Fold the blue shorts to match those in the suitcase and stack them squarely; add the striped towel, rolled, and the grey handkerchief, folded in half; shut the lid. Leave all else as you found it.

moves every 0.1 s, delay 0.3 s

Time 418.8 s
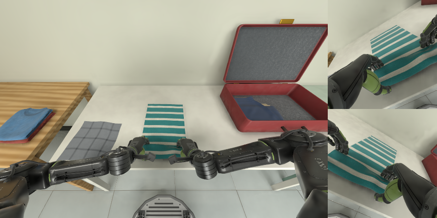C546 R523647313481597513500487599058t515510624i521583625m504583626r487584622l472586609e606586287 L478648315519597511499511401069t515495624i521411626m504411625r487411622l473410609e394602269 E500546

R500507501496501501500t500505500i500497500m500498499 L500507501496500500500t500496500i500501500m500501500
Rt500498500m500499500r500499500l500501500 Lt500502500i500501500m500500501r500497500l500498500
Ri500501500 Lt500505500r500496500l500496500
Rr501502500 Li499499500r500495500
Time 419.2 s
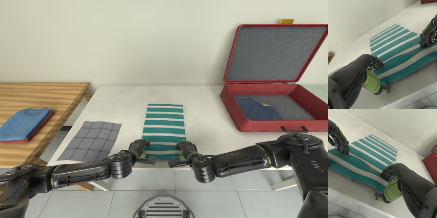C546 R523652313481598511501489599047t515518624i521580625m504581625r487580622l473581609e606587287 L479652316519598509499510400060t515489624i521413626m504414625r487416622l473414610e394603269 E500546

Lm499499500
Rr500501500 Lm499499500
Rr500501500
R500500500501499500500t500503500i500499500m500499500r500494500l500494500 L500502500500500500500t500497500i500501500m500501500r500505500l500506500
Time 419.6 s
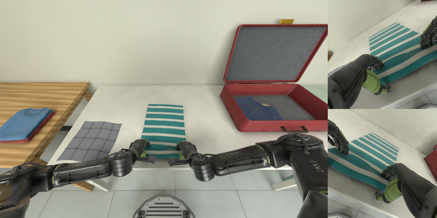C546 R523653313480598510501490600052t515514624i521580625m504581625r488581621l472583609e606587287 L479652316519598509499509400064t515493624i521413626m505413626r488413621l473411609e394603269 E500546

R500501501502499499500t501512499i500494500m500497500 L499503501t501486500i500506500m500504500r500506500
R501502502502500499500t500504500i500495500m500495500r500496500l500496500 L499503502501500500500t500495500i500504500m500505500
R500502503502500500500t500508500i500495500m500497500r500495500l500497500 L499503502501500500500t500500499i501500500m500501500r500506500l500502500
R500501502502500500500t501520496i499488498m500493499r500495500l500496500 L500503501501500500500t500488498i500508499m500505499r500507500l500504500
R500501501502500500500t503532490i499483496m500490498r499495500l500495500 L500503501t502473494i500515498m500508499
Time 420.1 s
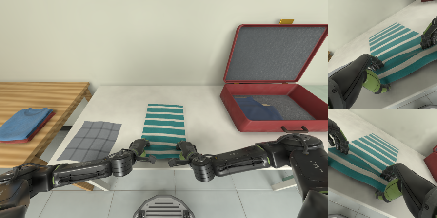C546 R523653314481598512500488599041t515521624i521576625m504578625r488576621l472578609e606588287 L478652317519598510499511401052t516484625i521418626m504417625r488417621l473417609e394603269 E500546

R500501501502500500500t503527490i499483496m500489498r499494500l500494500 L500503501500499500500t503464490i499520497m500511499r500505500l500504500
R501501501502500500500t501511496i500490498r500493500l500494500 L499503501501499500500i500517497m499511499r500508500l500506500
Rt499504499i500493499m500495499r500495500 L499503501501500500500t500490497i500511498m499510499r499510500l500509500
R501501500501500500500t498496502i500497500m500498500r500499500l500499500 L499503500500500500500t499502502i500506499m500506500r499510501l500509500
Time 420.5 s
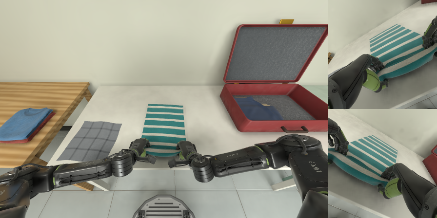C546 R523653315481597515500485599010t518542619i520565624m504570624r487571621l472573609e606588287 L479653318519597512499513401027t517467621i521428624m505423624r488421621l473421609e395603269 E500546

R501501500501500500500t497488504i500501501m500500501l500501500e498499501 L499503500500500500500t499503503i500504500l500505500
R501501501501500500500t497485504i501503501r500501500l500502500 L499503501501499500500t498509504i500500501m500500501r500502500l500501500
R501500502502500500500t498490503i501502501m500499501r500499500l500501500 L499504501501499500500t498513504i500497501l500498500
Rt499495501 L500503501501500500500t498514503i500495501
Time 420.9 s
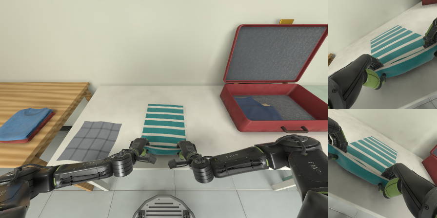C546 R523653316481597517500482598014t517537622i520565625m504567624r487567621l472568609e605588287 L478653319519597515499516401009t517459620i521436624m504433624r487431622l473431609e395604269 E500546

R500501501501501500500t500503500i500498500m500500501r500495500l500495500 L500503501t499508502i500498501m500500502r500501500l500501500
R500501501501501500500t501512497i499493498m500498499r500495500l500494500 L499503501501500500500t500501501m500498502r500504501l500505500
R500501502502500500500t502523493i499488496m500495498 L499503501t501490498i500505499m499500500
R500500502503500500500t503531487i499484494m500492497r500497500 L499503502502500500500t502477493i500511497m500503499r500504500l500504500
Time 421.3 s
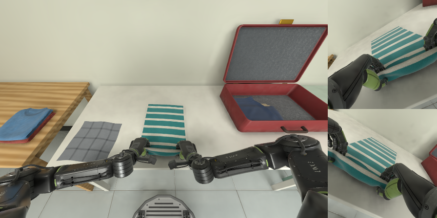C546 R523653317481596520500480598023t515528624i521566626m504566625r487566621l472568609e605589287 L479653320519597518499518402022t515470623i521434625m504434624r488433621l472430609e395604268 E500546

R500499501503500500500t503527487i499484494m500492497l501499500 L500503503503500500500t503468485i499517494m500507497
R500499501502500500500r500498500l500498500 Lt503474487i499515495m500507498r500502500l500502500
R500500501502500500500t504524488i500483494m501492497r500497500l500498500 L499502501502499500500r500502501l500502500
R501500501502500500500 L499501502i500515495m500506499
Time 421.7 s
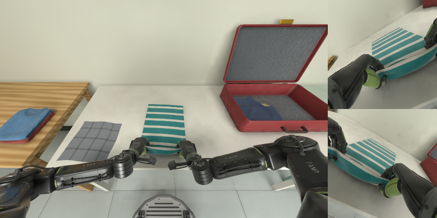C546 R523653317481596523500477597007t515541621i521562624m504564624r487562622l472564609e605589286 L478653321519596521499521402007t517460621i521439624m504436624r488437621l472435609e395604268 E500546

R501499501t504524488i500482494m500492497r500497500l500499500 L499501502501500500500t502476487i500516494m500506498r500502500l500502500e499498502
Rm500491497l500499500 Lt502475487i499517494m500507498r500502500l500502500
Rr500497500l500499500 Li499517494
R500500500t503525487i498481493l500498500 Lr500502500l500501500
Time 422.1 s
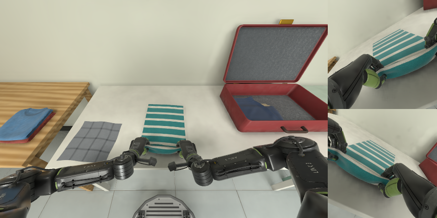C546 R523653318482595525500474597006t516542621i522562625m504563624r487561622l472561609e605590286 L479653322519595524499525403004t517458621i521439624m504439623r488440621l472438609e395605268 E500546

Rm500491497 Ll500502500
Rt503526487i499481493r500498499 Lt502476488
Rr500498499 Lt502477489i499516494
R501499500497500500500t504525488r500497499 L499500499497499500500t502479491i499515495m501505499
R501495500490501500500t503523489i499482494l500499500 L499497498490499500500i500515495r500502500
R501492500485501500500t503522490i499483494m500492497e503482508 L498494498485500500500t502481491i500514495
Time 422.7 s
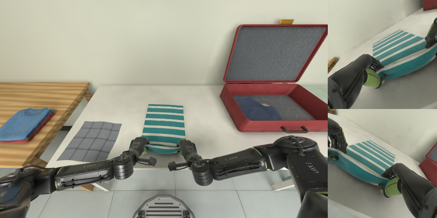C546 R523653318481595526500474597005t516541622i521562625m504562625r487559622l472559609e605590286 L479652322519595524499525403004t517458621i521439625m504439624r488441621l472441609e395604268 E500546

R501491500484500500500t502516494i499486496m500493498e503479509 L498492497484500500500t501483493i500514496r500503500l500501500
R501491499484500501500t501509497i500491498m500496499e503480507 L499492496484500500500t500486495i500511497m500504499
R501492497483500501500r501498500l501499500 L499493495483500500500t500488495i500510497m500503499r500502500
R501494497483500500500t501509497 L499494494483500500500t499490497i499508498r500502500l500501500
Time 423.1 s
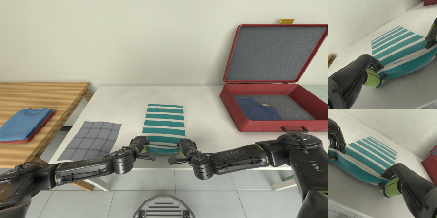C546 R523651317481598510501490599006t516541622i521561625m504561625r487557622l472558609e606584288 L478651321519598510500510400004t517459622i521439625m505440624r488442622l472441609e395601272 E500546

R500495496484500500500t500508498i499492498r500498500l500499500 L500495493484500500500t499494498i499506498m500502500
R500495495484500500500t500507498i499493498 L499496492484500500500t499495499i500505499m500501500
R500496494483500500500t500506498i500494498m500497499l500499500 L499495491484500500500t499497499i500504499r500501499l501501500
R500497494483500500500t500505499i500495499m500498500 L500496491483501501500t499497499i500503499
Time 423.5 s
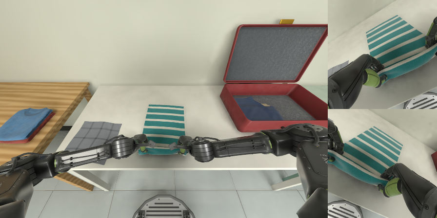C546 R523649316481597486501514599008t516538624i521561626m504561625r488556622l473557609e607577291 L478649318519597485500485401005t517461624i521440625m504440624r488444622l472442609e396597277 E500546

R500498495484500500500t500504499i500496499r500499500 L500498493484501501500t499498499r500501500l500501500e505493512
R500499499484500500500t500503499i500497499 L500499497484500500500m499500500
R500500502483499500500r500498500l500499500e492494508 L499500501483500500500t499498500i500502500
R501500506483500500500t500503499 L500500506483500500500i500501500
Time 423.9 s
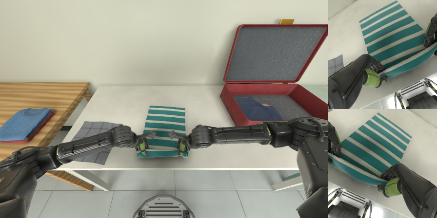C546 R523648313480592465501536593009t516536624i521560626m504560625r487555622l472556609e606574292 L478648313519591464500464407007t516463624i521441625m504440625r488445621l473443609e397596280 E500546

R501500510484500500500 L500500511484500500500
R501501513484500500500 L500501513485500500500r500501500
R500502515484500500500i499498500 L500501515485500500500t499498499
R500502515485500500500t499503500 L500502516485500500500
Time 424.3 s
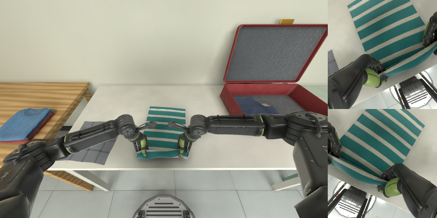C546 R523647313480580444501558582010t516535625i522560625m504560625r487554622l472556609e603572295 L478647313519580443500442419008t516464625i521441626m504440625r488445622l472444609e401594285 E500546

R500503515486500500500 L500503515486500501500
R500504515487500500500 L500503515487501501500
R501504514488500500500t500504499i500497499r501499500l500499500 L500504515488501500500
R501503511491500500500 L500503511491500500500
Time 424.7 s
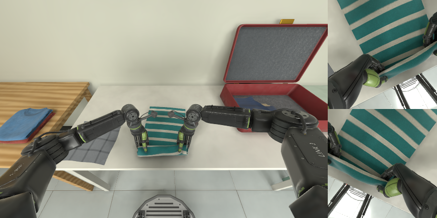C546 R523648319480562424501577563010t515534625i521560626m504559625r487554622l472555609e594575300 L478648320519562424500422437008t516464625i521441626m504440625r488446622l472444609e411594292 E500546

R500501505 L500501505
R500500500
hold
L499500499
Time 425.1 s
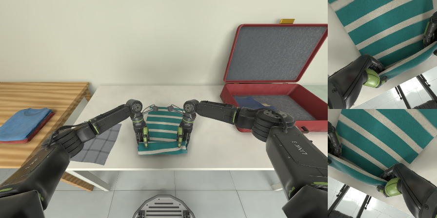C546 R523649324480550416501586551010t515534625i521559626m504559625r488554622l472555609e587578302 L478649324519549415499413450008t516464625i521441625m504441625r488446622l472444609e418594296 E500546

hold
hold
R500499495 L499499498
R500499491501499500500e504497499 L499498497501500500500m500499501
R500498492506499500500t500503499i500498500r500501500l500502500e509494498 L500498497507500500500t500499500r500499500l500499500
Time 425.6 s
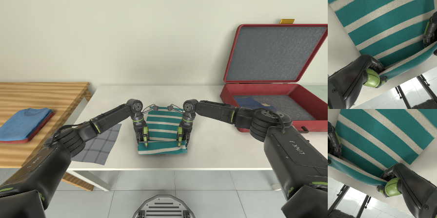C546 R523649325480550415501586550010t515534625i521559626m504559625r488553622l472554609e586578303 L478649325519549415500413450008t516464625i521441625m504441624r488446622l472444609e419594297 E500546

R500497496513500500500t500500499i500501500m500501500r500505500l500506500e515491496 L500497498513500500500t499502500i500499500m500498501r500495500l500495500
R500497499516500500500t500498499i500502499m500502500r500508499l500508500e516491495 L500497499516500500500t499503500i500498500r500493500l500493500
R500497500517500500500t499498499i500502499m500503500r500508499l500507500 L500497500517500500500t500504500i500497500m500497500r500493500l500493500
R500497501517500501500t499497500i500503500m501503500l500505500 L500497500517500499500t500504500
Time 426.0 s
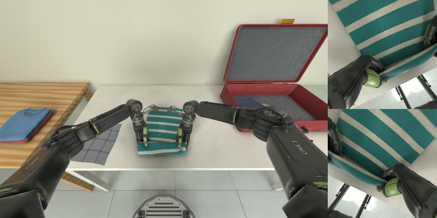C546 R523649322481555419500583556010t516534625i521560626m504559625r488554622l472556609e591575301 L478649325518555419500417444009t516465625i521441625m504440625r488445622l472443609e415594294 E500546

R500497501517500501500t499495500i500505500m500504500r500505500l500505500 L501497501517500499500t500504500i500497500m500497500r500496500l500496500
R500498502516501500500t500497500i500503500m500503500l500504500 L501498502516500500500i500497500r500497500l500497500
R500498502514501500500t500496500i500503500m500504500r500504500l500505500 L500498502514500500500t500503500i500497500m500497500r500496500l500496500
R500498503513500500500i500503500m500503500r500503500e505495498 L500498502513500499500t500504500i500496500m500496500r500496500l500496500
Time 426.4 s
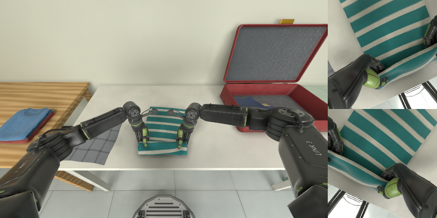C546 R523649324481574435500566575017t515531624i521563626m504563626r488563621l472564609e597572299 L478649326519574435499434425017t515469625i521438626m504437625r488437622l472435609e408593291 E500546

R500499504513500500500t500496500i500504500m500504500r500504500l500504500 L500499504513499499500
R500499504513500500500t500496500m500504500r500504500l500504500 L500499504513499500500t500504500i500496500m500496500r500496500l501496500
R500499503512500500500t500496500i500503500m500504500r500504500l500504500 L500499503512500500500
R500494503511500500500t500496500i500503500m500503500r500504500l500504500 L501495502511500500500t500505500i500496500m500496500r500495500l500496500e494497497
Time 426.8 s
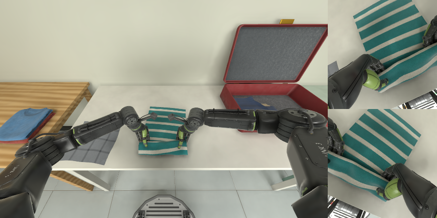C546 R523649326481586453500548588026t515526624i521568625m504567626r488568621l472570609e600570297 L478649328519586453499452412025t515473625i521433626m504433626r488432622l472430609e403594287 E500546

R500490503510500500500i500503500m500502500 L500490502510500500500t500503500r500497500
R500487501510500500500 L499487501510500500500t500503500i500497500m501497500l500497500
R500486498511500500500m500501500 L500487498510500500500r500499500
R500486496511500500500 L500487496510500500500m500499500
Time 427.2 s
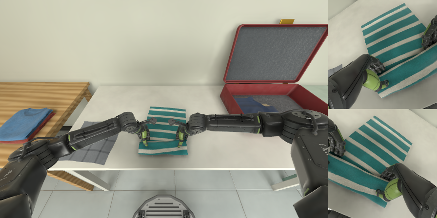C546 R523648329481593469500532595035t514522624i521572625m504572626r488573621l472575609e603570296 L478648331519593469500468405034t515478625i521429626m503428626r488428622l473426609e401593285 E500546

R500487495510500500500t501499500i500501500m500501500l500501500 L500487495510500500500
R500489494508500500500 L500488493509500500500
R500490494507500500500 L500490492508500500500
R500493496505500500500 L500494495505500500500
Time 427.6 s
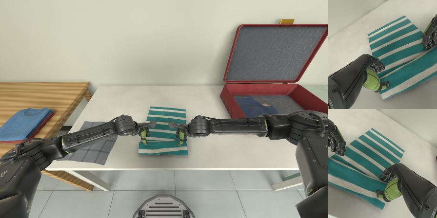C546 R523642329481597484500516599037t514521624i521573625m504573626r488574621l472576609e605570294 L478642331519597483500483401038t515480625i521426626m504426626r488426622l473424609e398592283 E500546

L500497498
hold
hold
R500500495501500500500t500497500i500503500m500503500r500503500l500503500e500500500 L501499495502500500500t500503500i500497500m500497500r500497499l500497500
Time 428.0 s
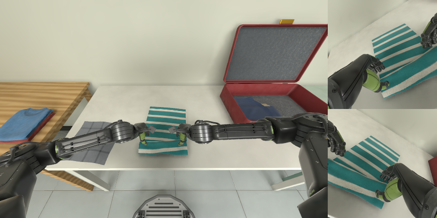C546 R523639328481598493500507600039t515520624i521574626m504574626r488574621l472576609e606571293 L478639329519598493500493400038t515480625i521426626m504426626r488426622l473424609e396593281 E500546

R500500491503500500500t500494500i500505500m500505500r500506500l500505500e500500500 L501500491503500500500t500505500i500495500m500495500r500495499l500495500
R500501491504501500500e501503499 L501501489503500500500r500496500
R500501492504501500500t500495500i500504500m500505500r500505500l501504500 L501501490504500500500t500504500i500496500m500496500r500496500l500496500
R500502492503500500500t500496500i500504500m500504500r500504500l501504500 L501501491504500500500t500503500r500497500
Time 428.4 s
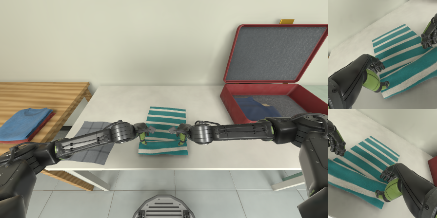C546 R523640327481598494500506600042t515518624i521576626m504576626r488576621l472578609e606571293 L478639328519598494500494400041t515481625i521425626m504425626r488424621l473422609e396593280 E500546

R499503492503500500500t500496500i500505500m500505500r500504500l500505500 L501502492504500500500t500504500i500496500m500496500r500496500l500496500
R499503493504500500500t500496500i500504500r500504500 L501502493504500500500t501504500r500497500
R500502494504500500500t500495500i500505500m500504500r500505500l500503500 L500502493504500500500t501505500i500496500m500496500r500496500l500496500
R500503495504500500500m500503500 L500503493504500500500
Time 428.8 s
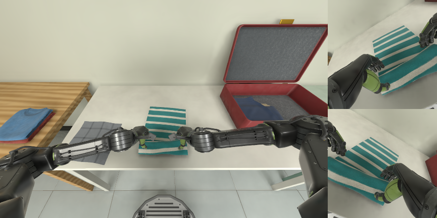C546 R523640324481598500501501600054t515512624i521581626m504582626r488582621l473584609e607573292 L478640324519598500499500400051t514486625i521420626m504420626r488419621l472417609e395595278 E500546

R500505495504500500500t500495500i500504500m500505500r500504500l501502500 L500505494504500500500t500505500i500495500m500495500r500495500l500497500
R500509494506500500500i500503500r500503500l500503499 L500509494506500500500
R500512493507500500500t500495500i500504500m500505500r500504500l500505498 L501512493507500500500t500504500i500496500m500496500r500495500l500497499
R500514494507500500500t500497500r500503500 L501513493507500500500r500497500
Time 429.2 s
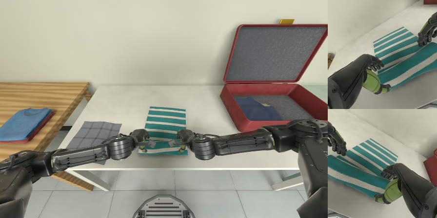C546 R523642322481598505501495600064t515507624i521587626m504586626r488587621l472589609e607577291 L479642322519598506499506400061t515491625i521415626m504415626r487415621l472412609e395597275 E500546

R500514496506500500500t500501500i500499500m500499500r500499500l500501500 L500514495506500500500t500501500i499500500m500501500r500501500l501500500
R500514498502501500500r500498500e497507500 L500515499502500500500t500493500i499504500m500503500
R500514501498501500500t500505500i500496500m500495500r500495500l500497501 L500514502498500499500t500497500m500504500r500505500l500503500
R500509503498500500500t500501500i500501500m500500499r500495500l500496501 L500509502t500497500i500504500m500504500r500504500e501499503
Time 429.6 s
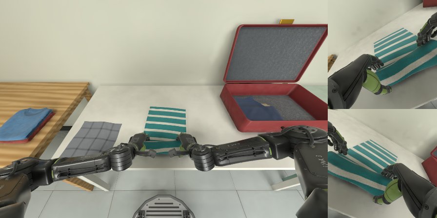C546 R523648320481597515500485599074t515502624i521591626m504592626r488592621l473591608e606583289 L479647320519597515499516401069t515495625i521411626m504411626r487410621l473410609e395601270 E500546

R500504502t500509500i500496500m500498499r500495500l500495500 L500503502500500500500t500498500i500501500m500501500r500506500l499505500
R501503501500500500500t500504500m500496500l500498500 L500501501t500486498i500507499m500504499r500505500l500504500
R501502501501500500500t500504500m500495501r500496500l499497500 L500500501501500500500t500498500i500504500m500505500r500505500l500504500
R501501501501500500500t500502500i500496500m500495501 L500500502502500500500t500499500i500502500m500502500r500505500l500504500
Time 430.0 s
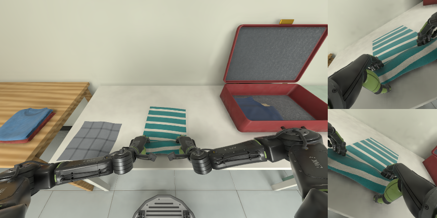C546 R522652321481597515501485599067t515506624i521589626m504588625r488586621l473587610e605584290 L479652321519597515499515401061t515491625i521416626m504415626r487415621l473414609e395602271 E500546

R501501502501500500500t500504500i500495500m500495500r499496500l500496500 L500499502502500500500t501486498i500509499m500506499r500506500l500505500
R501501502501500500500m500495500 L501499502502500500500t502470493i500516497m500509498r500505500
R501501502501501500500t500504500i500495500m500495500r500495501l500497500 L501500502502500500500t503464489i500520496m500512498r500505500l500504500
R501501502501501500500t500504500i500495500m500495500l500497500 L500500502502500500500t502477492i500515497m500511499r500507500l500507500
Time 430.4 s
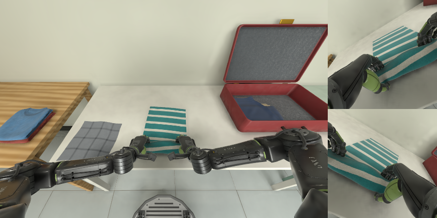C546 R523652322481597517501483599057t515511624i521584626m504582625r488582621l472583610e605584289 L478652322519597517499517402051t515485625i521420625m504419625r488421621l473420609e395602271 E500546

R501501502502500500500t500504500i500495500m500495500r500496500l500496500 L500500502502500500500t500491497i500509499r500507500l500507500
R501501501502500500500t500504500i500495500 L500500501502500500500t499500500i500505499m500503500r500504500l500504500
R501501500502500500500t500504500i500494500m500495500r499496500l500496500 L500499501502500500500t498510504i500500501m500500501
R501501501503500500500t499504500i500494500l500496500 L500500501503500500500t498517505i500497501m500498501r500499500l500499500
